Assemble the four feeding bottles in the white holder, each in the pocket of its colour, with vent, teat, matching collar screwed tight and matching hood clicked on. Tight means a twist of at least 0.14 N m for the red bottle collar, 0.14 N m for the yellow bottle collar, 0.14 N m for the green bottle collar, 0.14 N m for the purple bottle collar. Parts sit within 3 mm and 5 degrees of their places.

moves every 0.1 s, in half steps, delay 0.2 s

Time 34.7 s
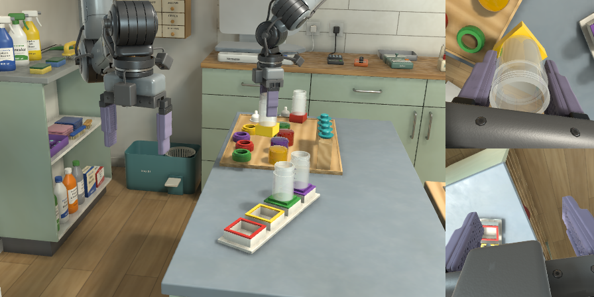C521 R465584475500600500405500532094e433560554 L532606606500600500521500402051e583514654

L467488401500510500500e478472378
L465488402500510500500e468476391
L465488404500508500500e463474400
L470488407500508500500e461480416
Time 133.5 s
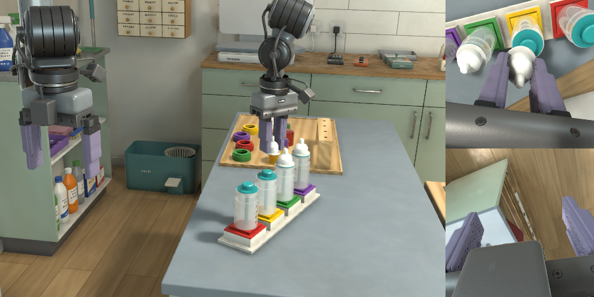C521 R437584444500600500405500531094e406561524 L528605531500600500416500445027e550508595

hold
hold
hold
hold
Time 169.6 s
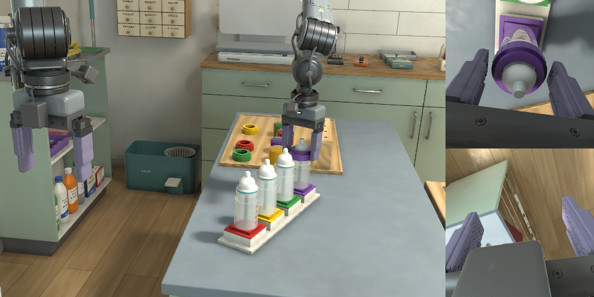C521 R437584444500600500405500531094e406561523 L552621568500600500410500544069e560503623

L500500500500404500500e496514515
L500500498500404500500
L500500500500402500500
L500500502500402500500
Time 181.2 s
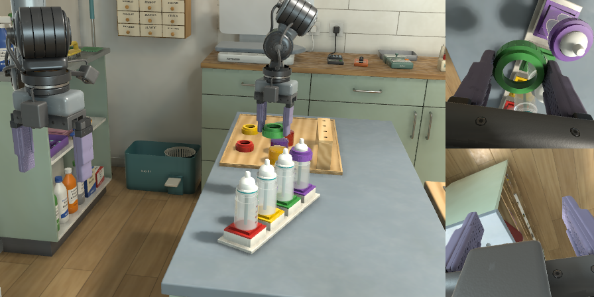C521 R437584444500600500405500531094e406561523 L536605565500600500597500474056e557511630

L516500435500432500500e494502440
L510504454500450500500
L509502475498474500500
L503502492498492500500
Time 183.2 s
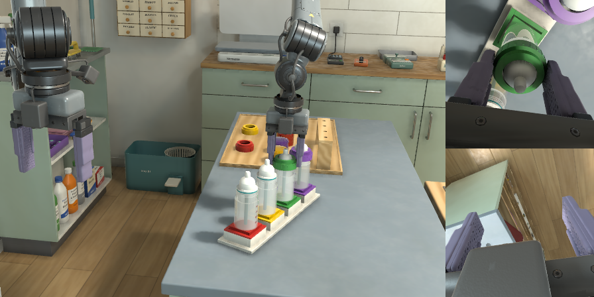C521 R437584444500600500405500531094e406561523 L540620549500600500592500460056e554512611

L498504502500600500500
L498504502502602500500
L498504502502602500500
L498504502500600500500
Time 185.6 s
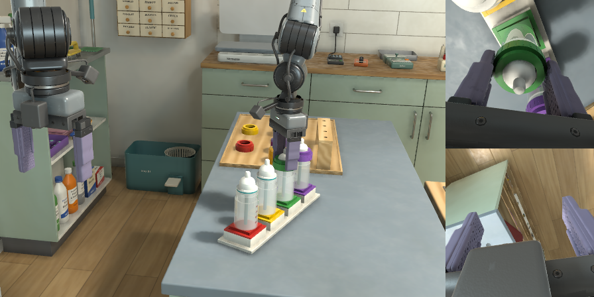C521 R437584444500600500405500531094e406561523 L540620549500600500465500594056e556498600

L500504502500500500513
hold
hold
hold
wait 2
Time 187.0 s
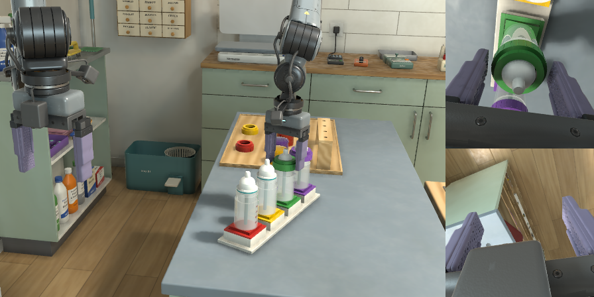C521 R437584444500600500405500531094e406561523 L540621549500600500407500538069e555506606

L500500500498398500500
L500500500500398500500
L500500498500400500500
L500500500500400500500
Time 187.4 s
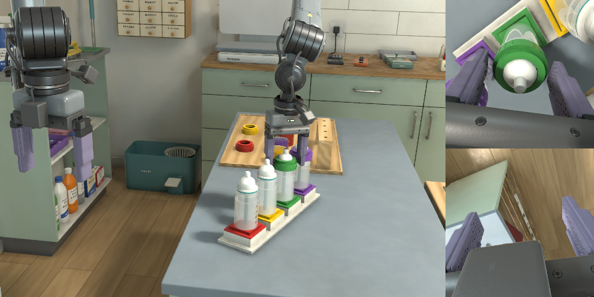C521 R437584444500600500405500531094e406561523 L540621550500600500408500460069e554513611

L500500502500398500500
L500500500500398500500
L500500500500398500500
L500500500500398500500e489518509
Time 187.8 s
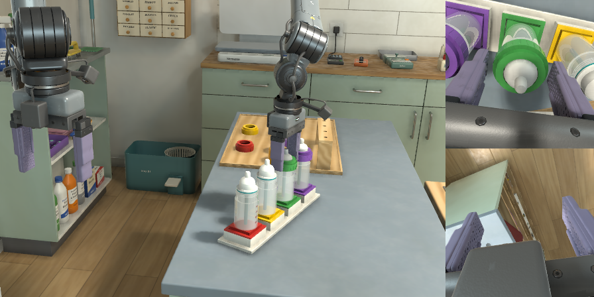C521 R437584444500600500405500531094e406561523 L540621550500600500464500407069e552519615

L500500500500398498500
L500500498500398498500
L498502500500400500500
L500500500500400500500
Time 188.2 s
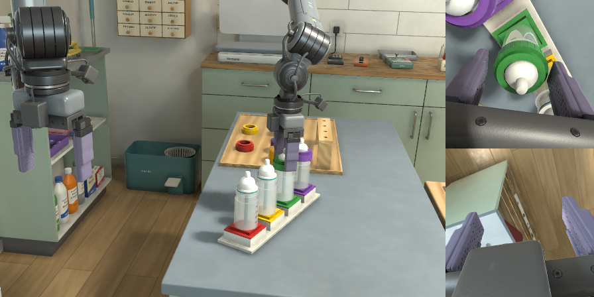C521 R437584444500600500405500531094e406561523 L540620550501600500541500409069e549523617

L500500500500406500500
L500500500498442500500
L500500500500480500500
hold
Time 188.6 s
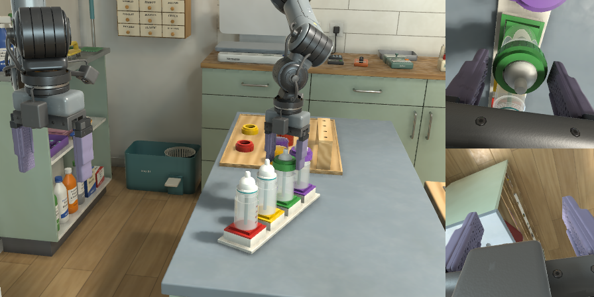C521 R437584444500600500405500531094e406561523 L540621550500600500591500458069e546528619

L500500498500502500481
hold
L500500502500500500500
L500500500
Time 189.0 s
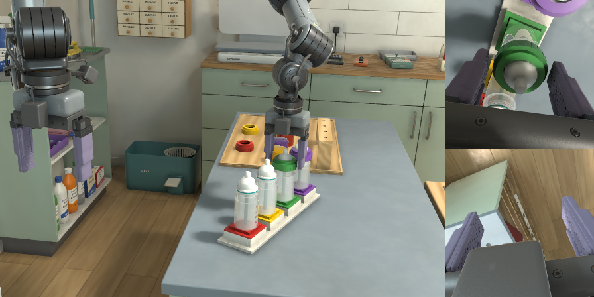C521 R437584444500600500405500531094e406561523 L540621549500600500592500461069e546528619

hold
hold
L500500500500508500500
L500500500500542500492
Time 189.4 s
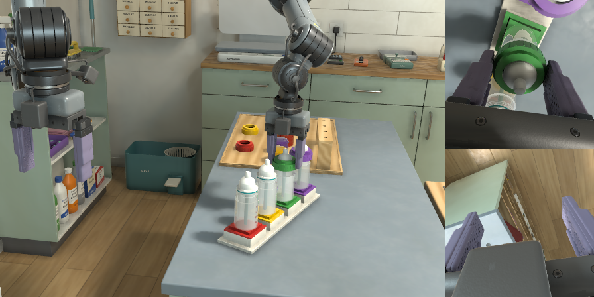C521 R437584444500600500405500531094e406561523 L540620550500600500592500461057e546528619

L500500500500578500500
L498500500500594500500e517476490
L498500500500598500500
L498502500500598500500
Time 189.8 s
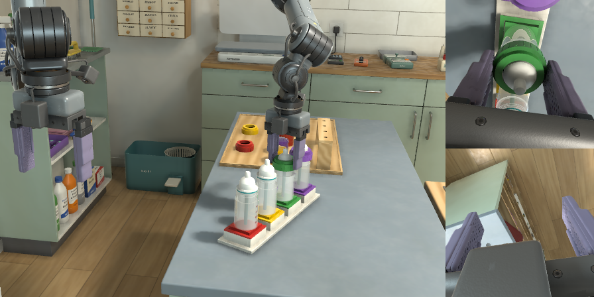C521 R437584444500600500405500531094e406561523 L540621550501600500569500427057e548524617

L498502500502598502500
L498502500502598502500
L498502500500598500500
L498502502500598500500
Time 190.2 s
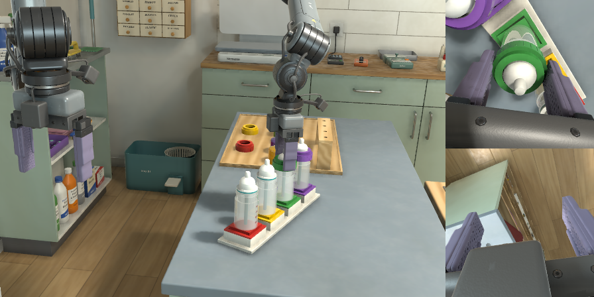C521 R437584444500600500405500531094e406561523 L540621549501600500500500400057e551520615

L498502502502598500500
L498502500502598500500e510474481
L500502502502598500500
L500502502502596500500
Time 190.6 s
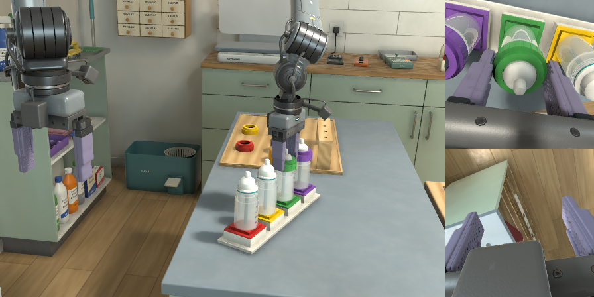C521 R437584444500600500405500531094e406561523 L540621549501600500431500428057e553514612

L500502502502596500500
L500502502502598500500
L500502502502598500500
L500502502500598500500
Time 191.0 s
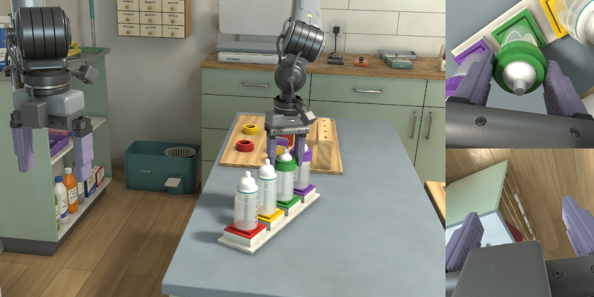C521 R437584444500600500405500531094e406561523 L540621549500600500400500495057e555509608

L500502502500598500500e505468473
L500502500502598498500
L500502500502598498500
L500502500500598500500
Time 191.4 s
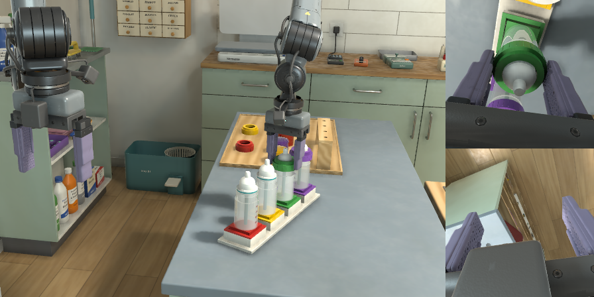C521 R437584444500600500405500531094e406561523 L540621549500600500424500565057e556502603

L502502500500590500500
L500502500500556500500
hold
hold
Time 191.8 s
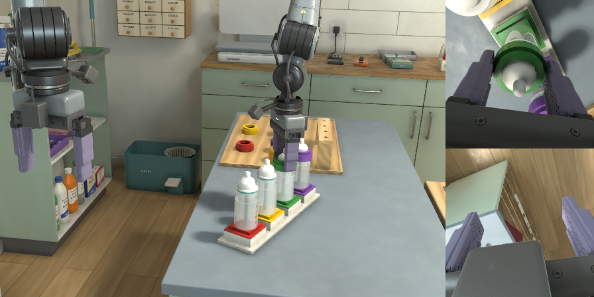C521 R437584444500600500405500531094e406561523 L540621550500600500483500599057e556497598

hold
L500502500500500500512
hold
hold
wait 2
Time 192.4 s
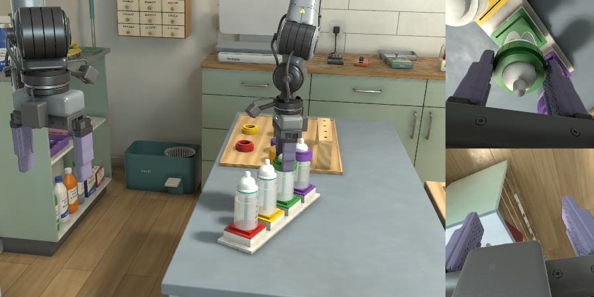C521 R437584444500600500405500531094e406561523 L540621550500600500487500599057e556497598

hold
L500498498500476498500
L500498498500436498500
L500500500500410500500
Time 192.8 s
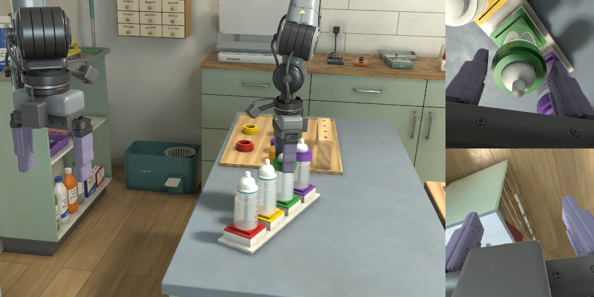C521 R437584444500600500405500531094e406561523 L540621550500600500485500599069e556498599

L502502500498402500500
L500500500498404500500
L500500500500404500500
L500500500500402500500
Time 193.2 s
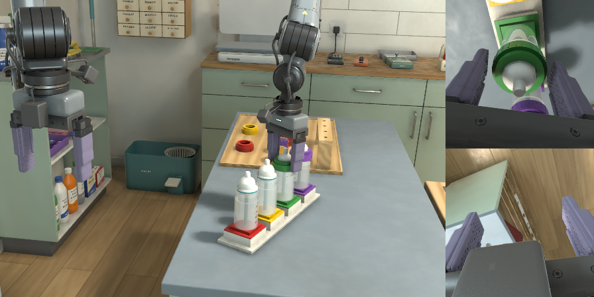C521 R437584444500600500405500531094e406561523 L540621549500600500426500567069e556504604

L500500500500402500500
L500500500500402500500
L500500500500404500500
L500502500500404498500
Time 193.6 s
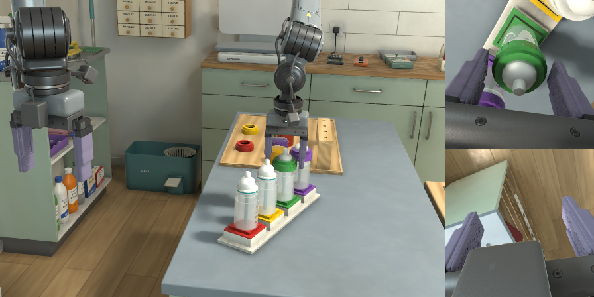C521 R437584444500600500405500531094e406561523 L540621549500600500400500498069e555510609

L500502500500402498500
L500500500498402500500
L500498500498404500500e494518513
L500500500500404500500
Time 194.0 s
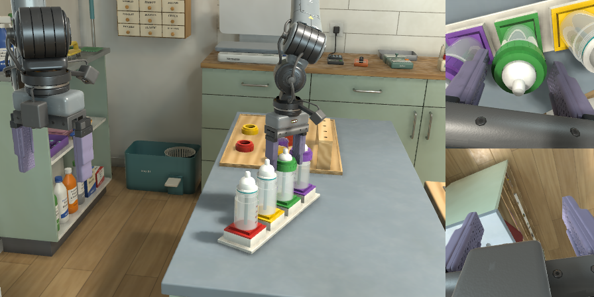C521 R437584444500600500405500531094e406561523 L540621549500600500429500430069e553516613

L500500498500404500500
L500500500500402500500
L500500500500402500500
L500502500500402500500
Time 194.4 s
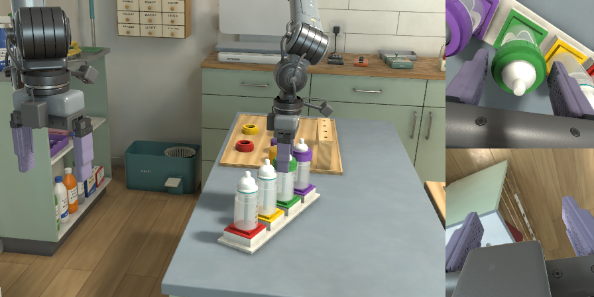C521 R437584444500600500405500531094e406561523 L540621549500600500496500400069e550521616

L500502500500404500500
L498500500500404500500
L500500498500402500500
L500500500500426500500
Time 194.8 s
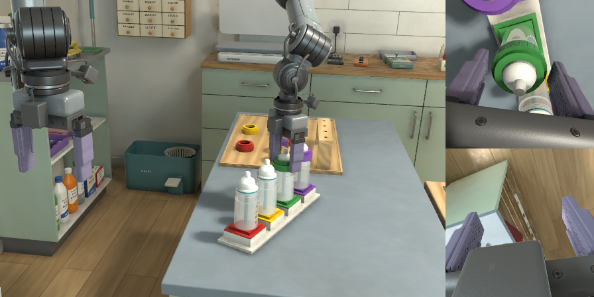C521 R437584444500600500405500531094e406561523 L540621550500600500566500425069e547526618

L500500500500466500500
hold
L500500500
L500500500500500500481
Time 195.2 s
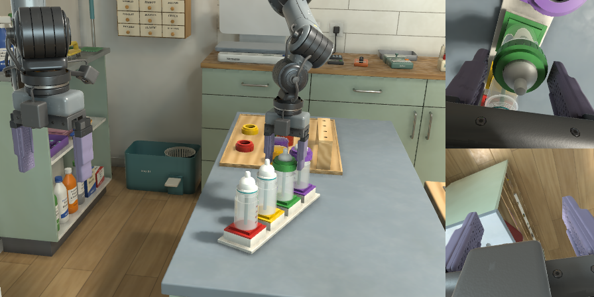C521 R437584444500600500405500531094e406561523 L540621549500600500592500460069e546529619

hold
hold
hold
hold
hold
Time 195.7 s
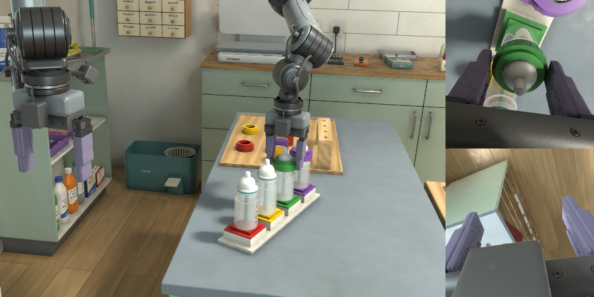C521 R437584444500600500405500531094e406561523 L540621549500600500592500460057e546529619

L500500500500524500492
L500500500500564500500e513480492
L500500502500590500500
L500500502500596500500
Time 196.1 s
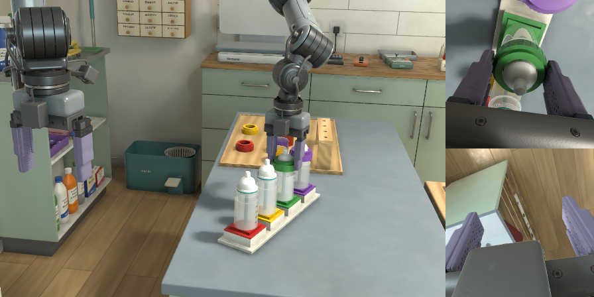C521 R437584444500600500405500531094e406561523 L540621549500600500580500440057e547527618

L500500502500596500500
L500500500502598498500
L500500500502598498500
L500500500502598500500
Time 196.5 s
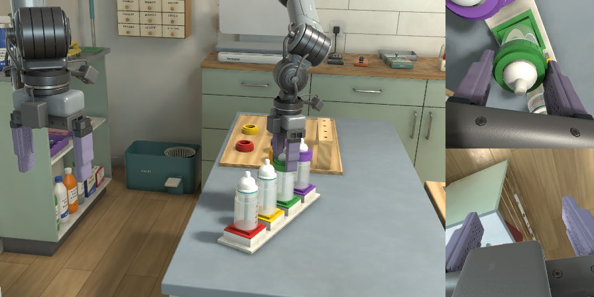C521 R437584444500600500405500531094e406561523 L540621549500600500517500401057e550522616

L502500502500598500500
L500500502500598500500
L500500500502598500500e512472480
L500502500502598500500
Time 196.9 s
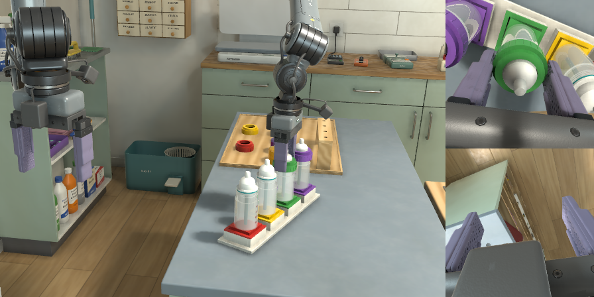C521 R437584444500600500405500531094e406561523 L540621550500600500444500417057e552517614

L500502500500598500500
L500502500500598500500
L500502500500598500500
L500502500500598500500
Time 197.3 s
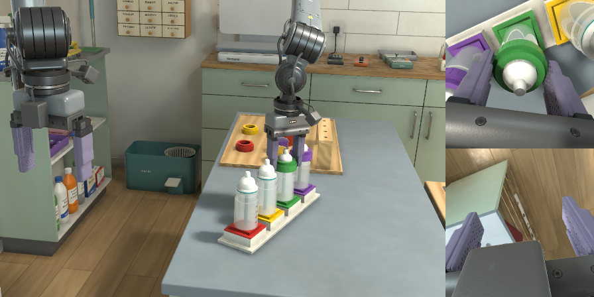C521 R437584444500600500405500531094e406561523 L540621550500600500402500478057e554511609

L500502500500598500500
L500502500500596500500e503472473
L498502500500596498500
L498502500500598498500
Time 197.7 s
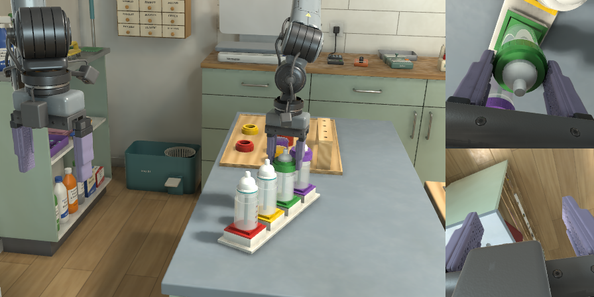C521 R437584444500600500405500531094e406561523 L540621549500600500414500551057e555505605

L498502500502598500500
L498502500502598500500
L498502500500578500500
L500500502500538500500
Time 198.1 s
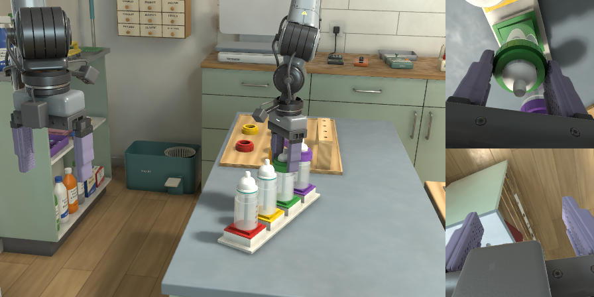C521 R437584444500600500405500531094e406561523 L540622549500600500471500596056e555499599

hold
hold
L498500500500504500512
hold
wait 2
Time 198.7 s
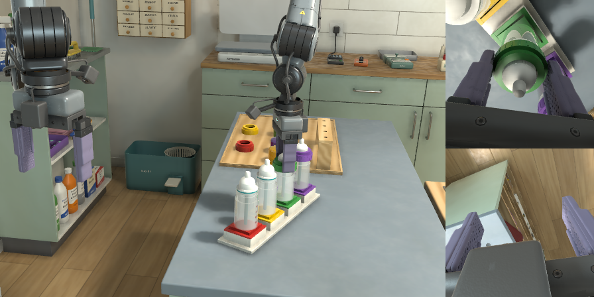C521 R437584444500600500405500531094e406561523 L541622549501600500486500599057e555498598

hold
hold
hold
L500476500
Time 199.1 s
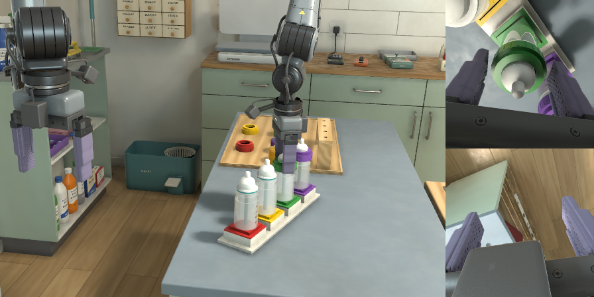C521 R437584444500600500405500531094e406561523 L540622549501600500488500599069e555498598

L500448502
L501424510
L499420524502496502505
L496446559502472502500
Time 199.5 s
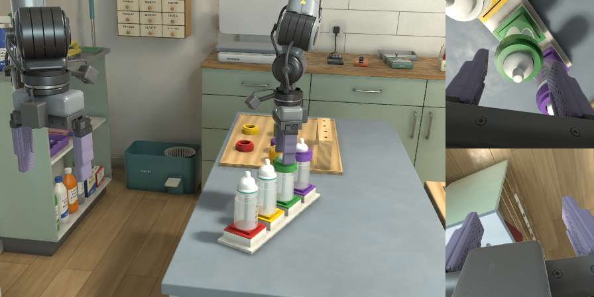C521 R437584444500600500405500531094e406561523 L540611550501600500488501599069e558491601

L492480592500446500500
L490498608500430500500
L489504606500426500500e507526614
L491512604500426500500
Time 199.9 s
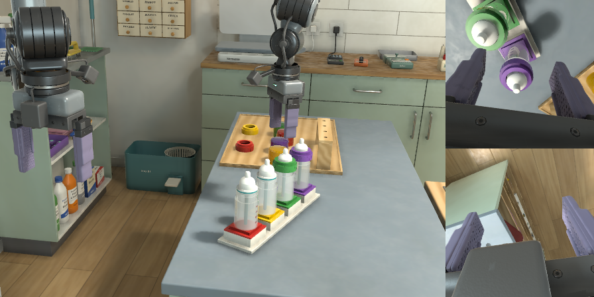C521 R437584444500600500405500531094e406561523 L539604568500600500454500589074e563487620

L491520604500428500500
L491524604500428500500
L491526602500428500500
L489526602500430500500e466516609
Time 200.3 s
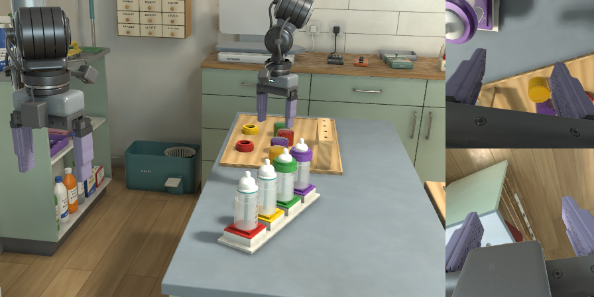C521 R437584444500600500405500531094e406561523 L537608591500600500413500549074e561492645

L491526602500430500500e457514606
L491526604500428500500e456498598
L493526602498428500500e455488588
L491526602498428500500
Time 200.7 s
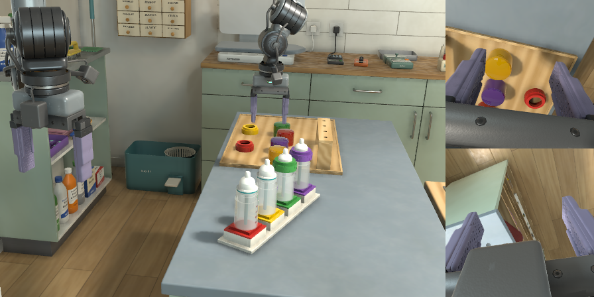C521 R437584444500600500405500531094e406561523 L534614614500600501400500496074e553494668

L489526600500428500500
L491524602500430500500
L493524602500430500500
L491526602500430500500
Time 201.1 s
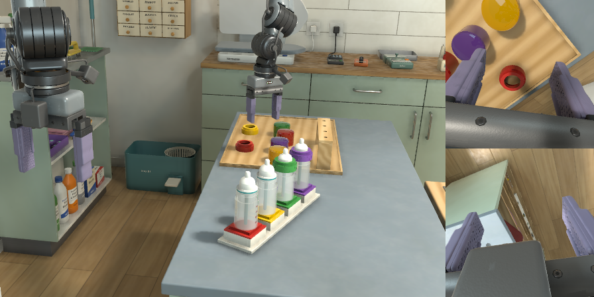C521 R437584444500600500405500531094e406561523 L532619637500600500418500443074e542490684

L491526600500428498500
L491524602500428498500
L491524602500430500500
L491526602500430500500
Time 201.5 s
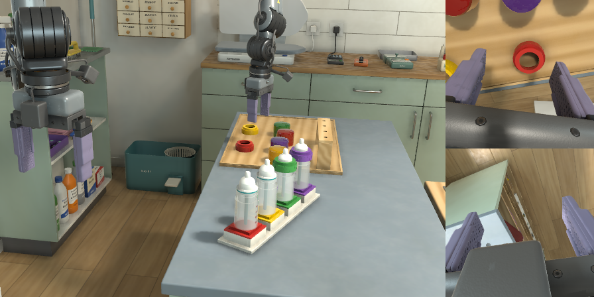C521 R437584444500600500405500531094e406561523 L530625660500600500461500408074e535486692

L491526602500428500500
L491524600500430500500
L492522596500434498500
L494520577500446498500
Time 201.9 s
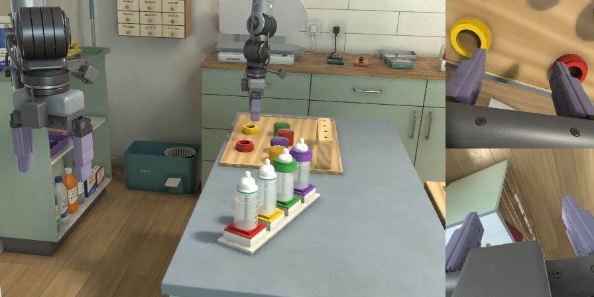C521 R437584444500600500405500531094e406561523 L528631683500600500515500401074e533486694

L493514555500460500500
L498506529500478500500
L499502508
hold
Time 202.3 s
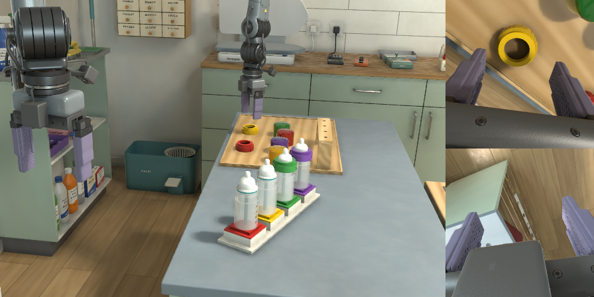C521 R437584444500600500405500531094e406561523 L527634696500600500545500411074e533489693

hold
L500516500e498516498
L500534498
L496546499
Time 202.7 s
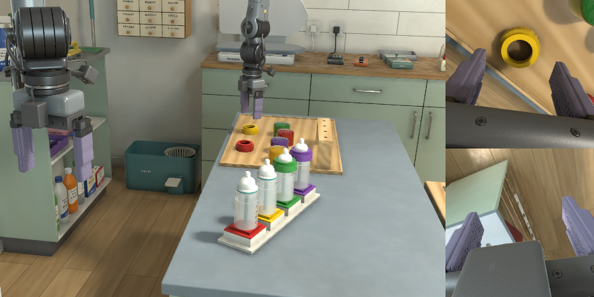C521 R437584444500600500405500531094e406561523 L528635696501600500545500411074e533490693

L502550498
L500542500
L498532500
L502518500
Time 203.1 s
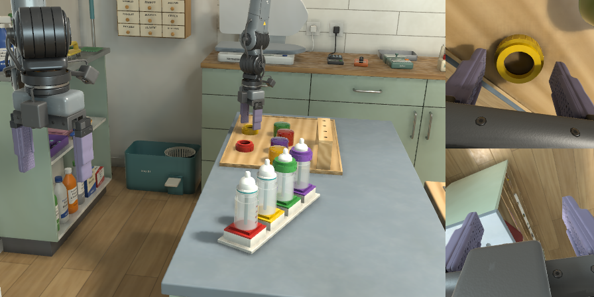C521 R437584444500600500405500531094e406561523 L527645696500600500545500411074e535501689

hold
hold
L500500500500500500472
hold
hold
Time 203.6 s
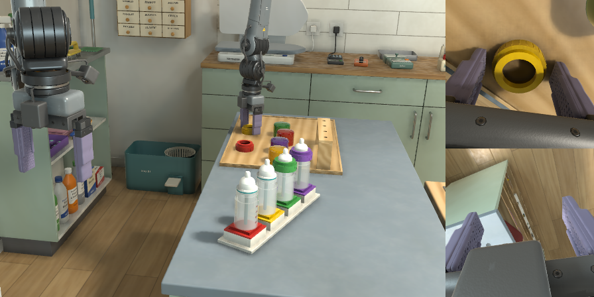C521 R437584444500600500405500531094e406561523 L527648696500600500545500411074e535503687

hold
hold
hold
hold
hold
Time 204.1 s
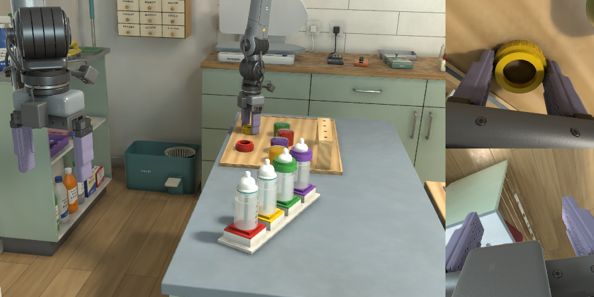C521 R437584444500600500405500531094e406561523 L527648696500600500545500411057e535503687

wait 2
L498480488
L500460472500498500500
L503456447500486500500
L500460421500474502500
L500468407500468502500
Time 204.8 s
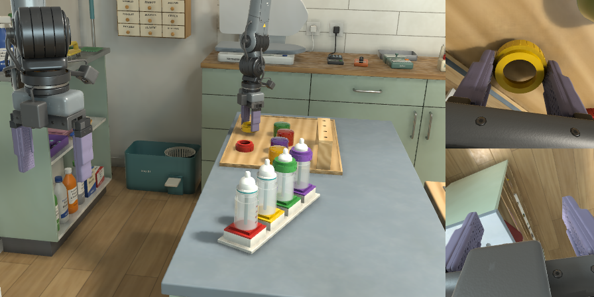C521 R437584444500600500405500531094e406561523 L527642691501600500547500412057e535496690

L500474407500466500500
L500476407500466500500
L500476407500466500500
L502478407500464500500
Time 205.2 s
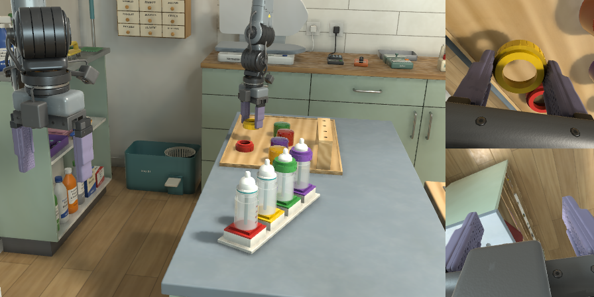C521 R437584444500600500405500531094e406561523 L527635671500600501568500426057e536492690

L500478407500464500500
L500476405498466500500
L500476407500466500500
L502478407500466500500e526522464
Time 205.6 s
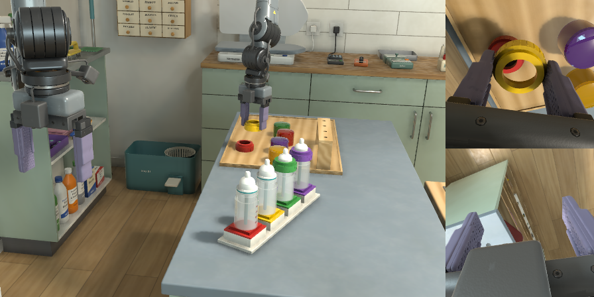C521 R437584444500600500405500531094e406561523 L527630650500600500585500447057e538494687

L502478405500466500500
L502476407500464500500
L498476407500464500500
L500478407500466500500
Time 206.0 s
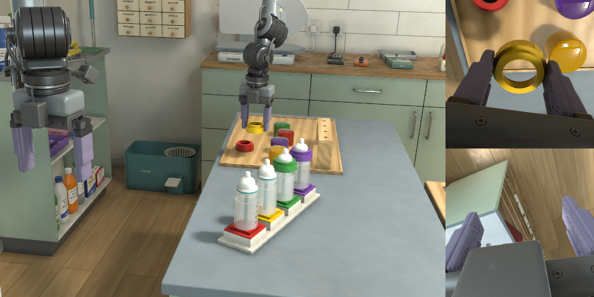C521 R437584444500600500405500531094e406561523 L528624629500600500596500472057e544500679

L500478407500466500500
L500476407500464500500
L500476405500464502500
L502478405500464502500e524528418
